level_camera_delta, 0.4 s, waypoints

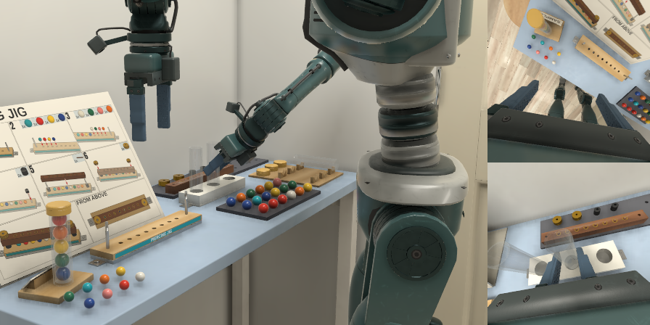R -72 364 1494, -63 67 39, 53 0 85, 30. L -150 181 1029, 0 100 0, 20 0 98, 110. Base. Camera 431, 0 23 97, 100 0 0

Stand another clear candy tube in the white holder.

R501502500500500500514 L500500500 B500500500
